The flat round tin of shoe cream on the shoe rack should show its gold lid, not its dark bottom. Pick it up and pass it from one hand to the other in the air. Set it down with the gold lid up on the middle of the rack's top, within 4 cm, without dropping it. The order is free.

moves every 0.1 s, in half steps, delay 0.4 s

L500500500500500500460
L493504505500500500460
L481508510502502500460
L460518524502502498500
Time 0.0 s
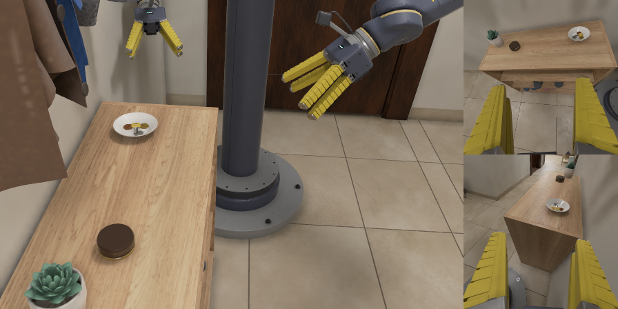C538 R454648550519545413402501479110e461597682 L539621447425564482488513598110e647566513

L437526537503504497460
L419534552505504495460
L410536558505506495460
L409536560505506497460
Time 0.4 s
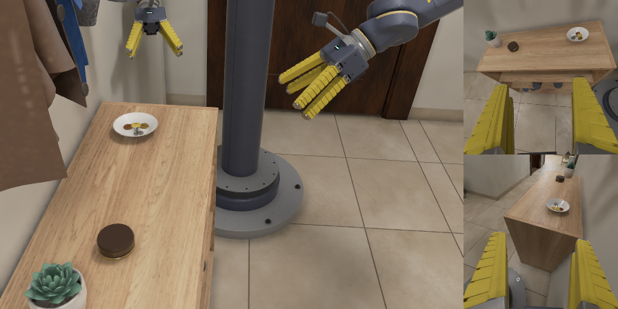C538 R455648550519545413402501479110e461597682 L534624450425565484489512599085e645568512

L407534560505506497461
L408534558505504495500
L406532557503504495500
L404532555503504497500
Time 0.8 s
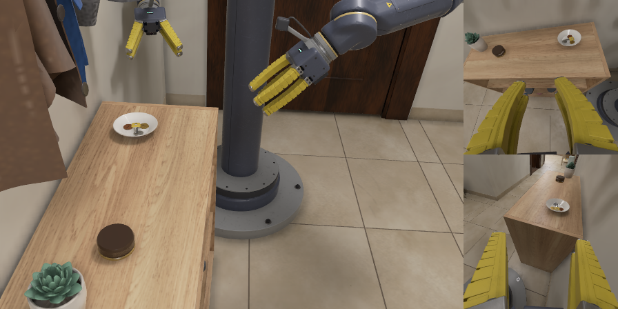C538 R455649550519545413402501479110e461597682 L515631462427567489493508599031e634577511

L403534553505506495500
L402536546505506495500
L399536542503504495500e401546511
L400538536503504495500e395554530
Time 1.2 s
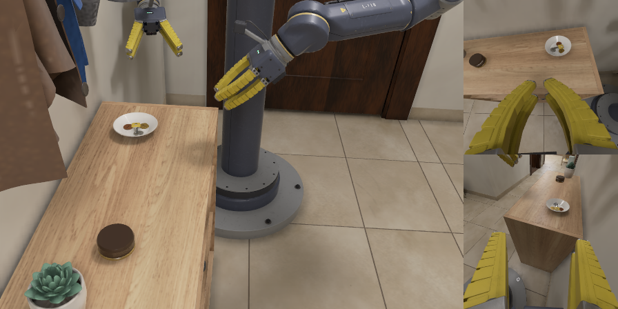C538 R455648550519545413402501479110e461597682 L498637472428569493496506600013e619588511

L403536530503504495500e394544528
L413534522503504497500
L428528513503504497500
L447520507503504497500
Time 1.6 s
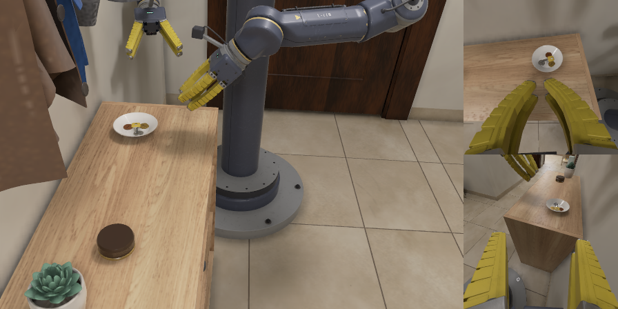C538 R455649550519545413402501479110e461597682 L477645481430572498500503600013e598597513

L466514505501502496500
L483506502
hold
L498500500
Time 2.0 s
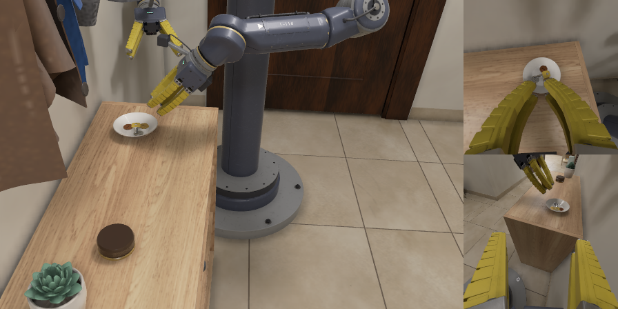C538 R455649550519545413402501479110e461597682 L461651484432574503504500600013e581601514

hold
hold
L492510498
L478524497
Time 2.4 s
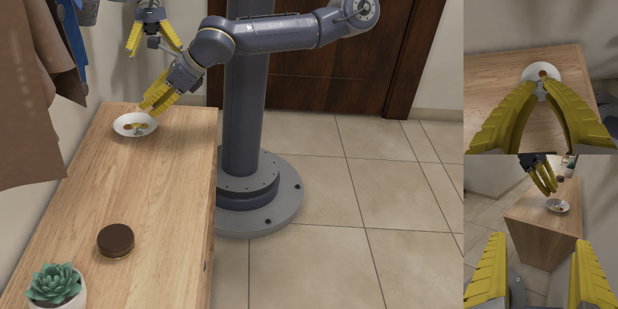C538 R454648550519545413402501479110e461597682 L459652485433574502504500600013e579601515

L469536500
L473540500
L484538499500500500500
L492528500
L502518498
L510508500
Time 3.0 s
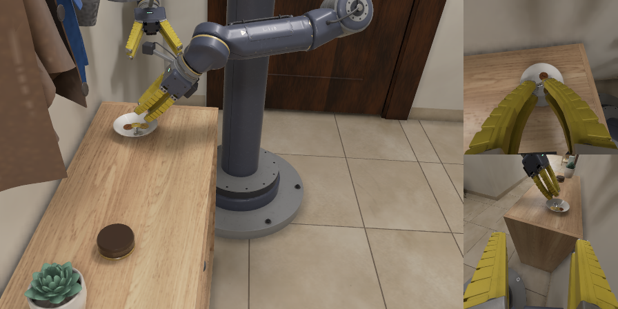C538 R455649550519545413402501479110e461597682 L454657484433574503504500600013e572602516

L525502499
L539498498
L556500496
L566500496
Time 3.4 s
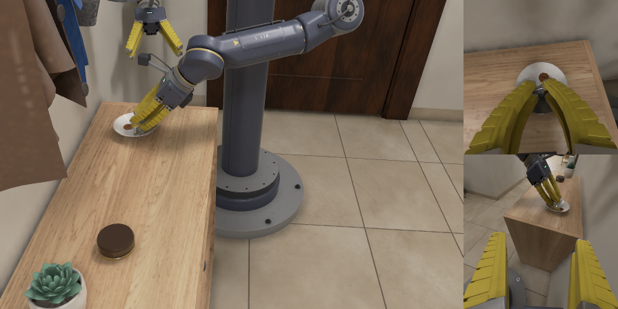C538 R454648550519545413402501479110e461597682 L453663484433574503504500600013e571602517

L576502498500500500497
L580502497e576490498
L580502497
L580502497
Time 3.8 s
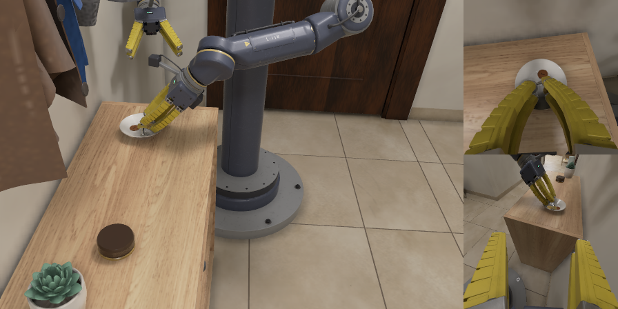C538 R454648550519545413402501479110e461597682 L462662484433574502504500600013e581603518

L576504498
L568504496
L558504498
L546502498
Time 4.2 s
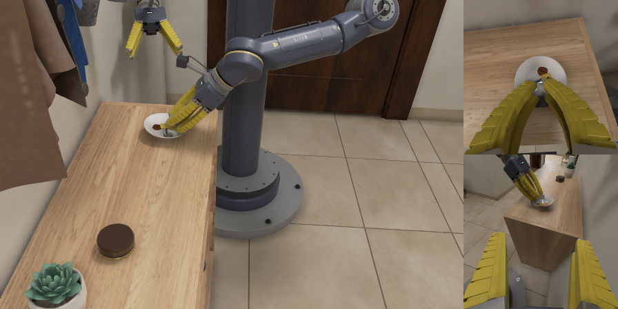C538 R455648550519545413402501479110e461597682 L479662483433574502503500600012e597601518

L535502499
L522502501
L512502501e511488486
Le509474467
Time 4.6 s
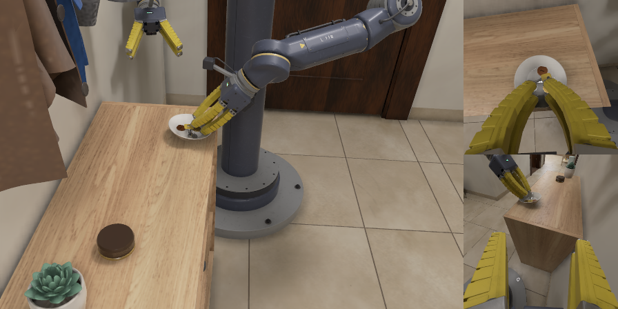C538 R454648550519545413402501479110e461597682 L492662483433574502504500600012e608598519

Le508466455
Le506462452
Le504462452
Le502462453
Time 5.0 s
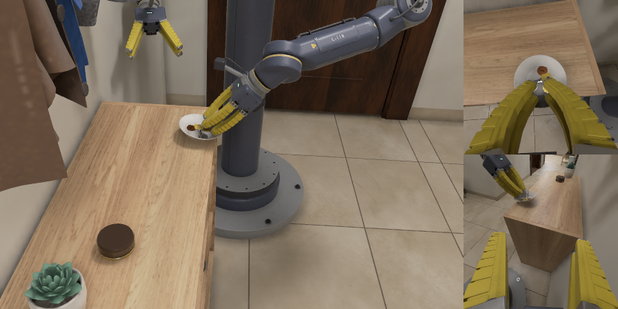C538 R455648550519545413402501479110e461597682 L496662483433574502504500600012e611595517

Le498462454
Le495462456
L500500500500502500532e493462458
L502492500e499470469
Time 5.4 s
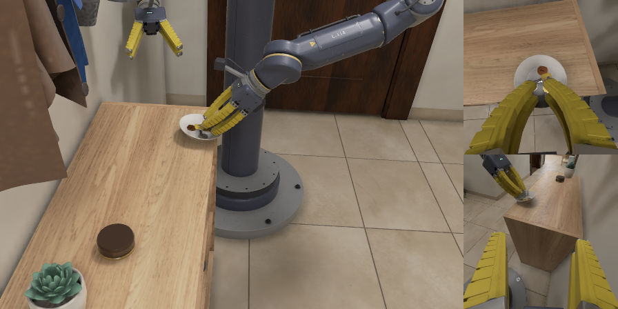C538 R455648550519545413402501479110e461597682 L496663482433574502503500600012e612588507

L506484499e508480483
L518476500504496501500
L531472499509490504500
L546476498517484508500
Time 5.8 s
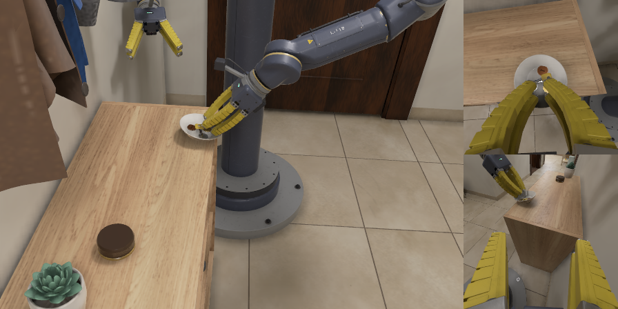C538 R455648550519545413402501479110e461597682 L496662482433574502504500600012e611581499

L554486497523478509500
L549500498527476510500
L539510500528474512500
L525512497528474512500
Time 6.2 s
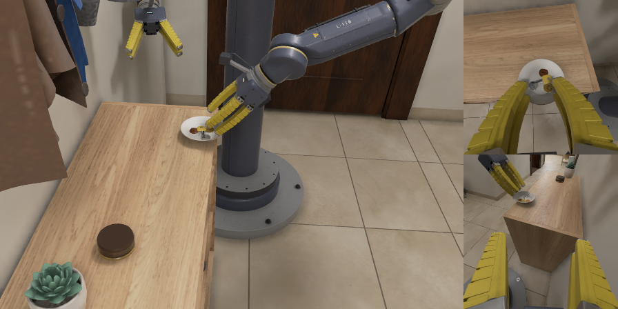C538 R455648550519545413402501479110e461597682 L501657482432573502499496600044e619577500

L513512499529474508500e507498504
L502506498534470505500e499494494
L498502500543464501500e495488485
L499500504543466499500e486464460
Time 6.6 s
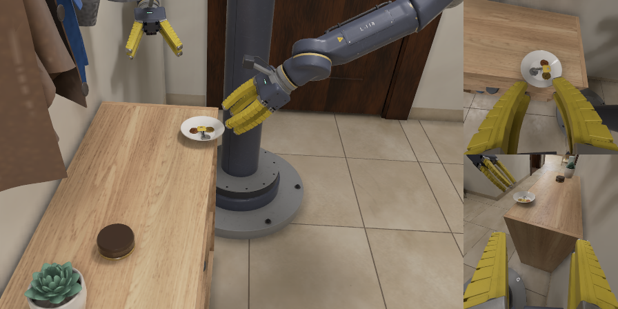C538 R454648550519545413402501479110e461597682 L511658482425566503481474595044e626576503

L500500502533474499500e477450446
L501500496525480497500e478456452
L502502498523480497500e482470470
L500500500523480499500e488480479
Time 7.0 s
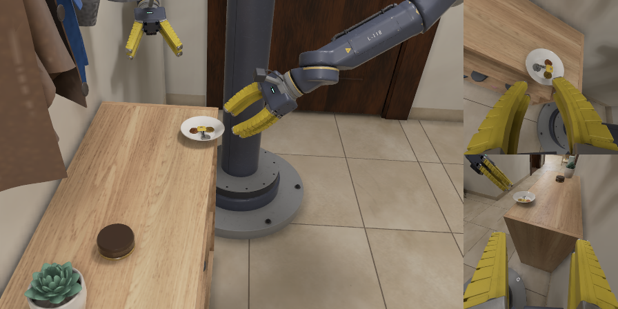C538 R455648550519545413402501479110e461597682 L511659482423564503463452580044e625572499

L500500502523482499500e491486486
L500500500531476499500e491486486
L500500500549460498500
L500500500560450497500
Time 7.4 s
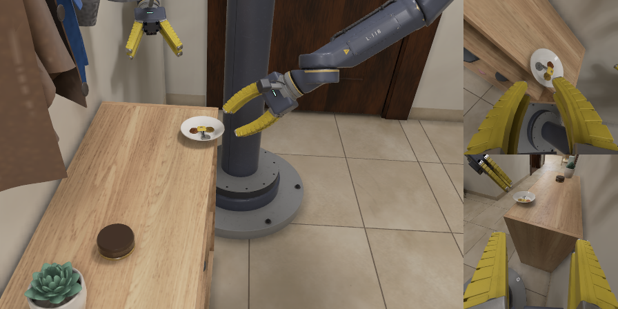C538 R455649550519545413402501479110e461597682 L511659482423564503450438560044e621565492

L500500502552456497500
L498500500535470497500
L500500500
hold
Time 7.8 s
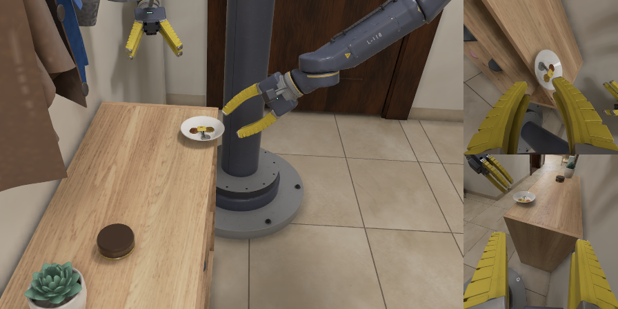C538 R455648550519545413402501479110e461597682 L511659482423564503440426530044e619563489

L500500500500500500500
hold
L496504501500500500485
L484512501
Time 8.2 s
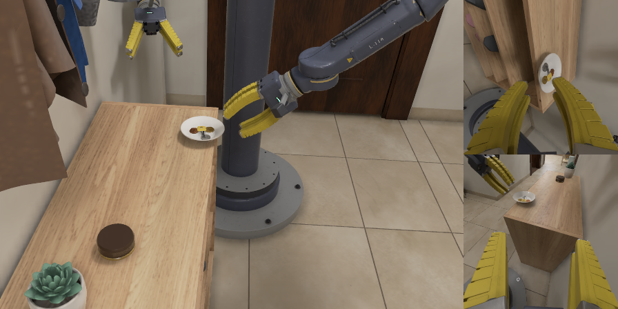C538 R455648550519545413402501479110e461597682 L511659482423564503436423502044e619562488

L473522502
L465530503
L463532502
L467528501
L475522501
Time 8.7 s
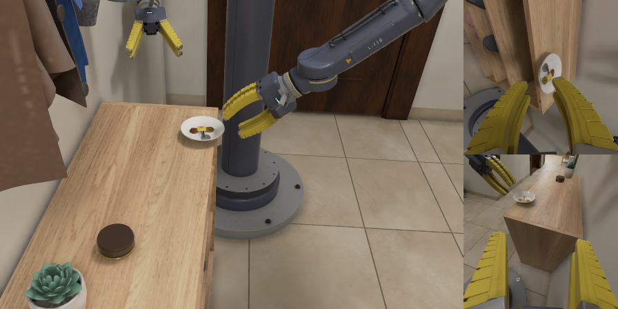C538 R454649550519545413402501479110e461597682 L508661482423564503436423502041e616564488

L484516501
L490508498
hold
L500500500
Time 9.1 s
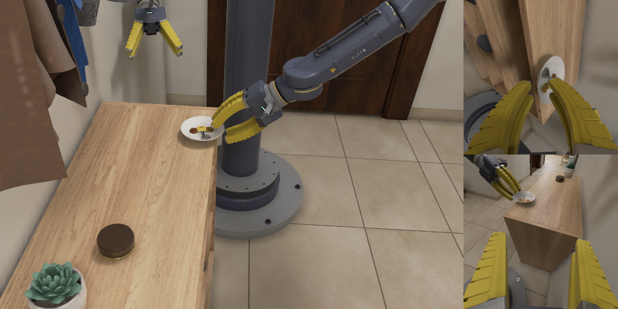C538 R455648550519545413402501479110e461597682 L501667482423564503436423502031e609570489

L500500500500500500469
hold
hold
hold
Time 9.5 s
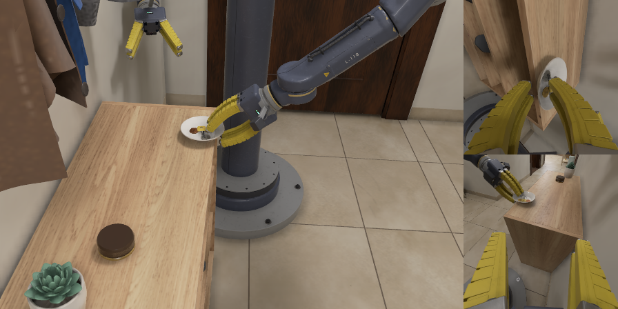C538 R454648550519545413402501479110e461597682 L500668482423564503436423502031e607571489

hold
hold
hold
hold
L502502500
